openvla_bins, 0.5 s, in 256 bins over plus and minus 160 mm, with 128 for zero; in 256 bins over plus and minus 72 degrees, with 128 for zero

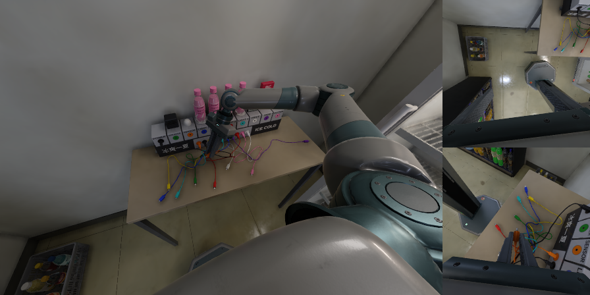R -52 26 682, -34 80 49, -66 -58 48, 17. L -583 97 151, 8 71 70, 88 -38 28, 128. Base. Head -27 50. Camera 684, 0 -64 -76

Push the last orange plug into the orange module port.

103 114 136 128 175 185 0 128 128 128 128 128 128 255 128 128 128 128 128
